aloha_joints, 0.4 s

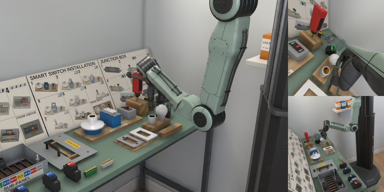R joints 36 2 115 -37 -104 65, 354 -337 918, 1 1 -100, -40 -92 -1, 8, tips 22 37 129, 24 76 130, 8 53 89, -13 48 79. Torso joints 721. Base. Camera 172 1089 1518, 16 -92 -35, -98 -17 2
[0.623, 0.033, 2.000, -0.639, -1.816, 1.129, 0.07, 0.022, 0.037, 0.129, 0.024, 0.076, 0.130, 0.008, 0.053, 0.089, -0.013, 0.048, 0.079, 0.721, 0.000, 0.000, 0.000]

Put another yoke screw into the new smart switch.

[0.836, -0.149, 2.100, -0.542, -1.580, 0.929, 0.07, 0.022, 0.037, 0.129, 0.024, 0.076, 0.130, 0.008, 0.053, 0.089, -0.013, 0.048, 0.079, 0.721, 0.000, 0.000, 0.000]
